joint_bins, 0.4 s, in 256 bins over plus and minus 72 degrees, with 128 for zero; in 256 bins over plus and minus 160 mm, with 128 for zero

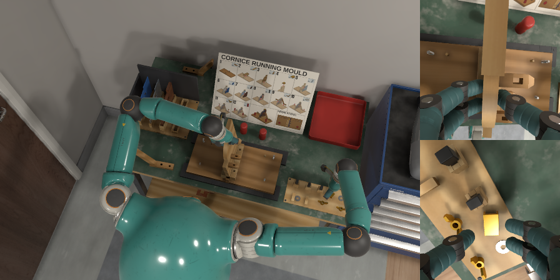R joints 92 109 -87 104 102 -69 40, 411 -504 59, 0 0 -100, 90 -44 0, 34, tips 0 -26 146, 12 25 147, -12 25 146. L joints 122 39 -69 108 -90 88 9, 439 -58 209, 26 -15 -95, 2 -99 16, 9, tips 0 13 145, 12 -13 146, -12 -13 146. Torso joints 411. Base. Camera -263 -248 1718, 41 15 -90, 28 -96 -3

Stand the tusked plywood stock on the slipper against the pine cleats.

128 128 128 128 128 128 128 68 128 128 128 128 128 128 128 128 128 133 114 122 111 130 136 123 0 128 128 128 128 128 128 128 128 128 128 128 128 128
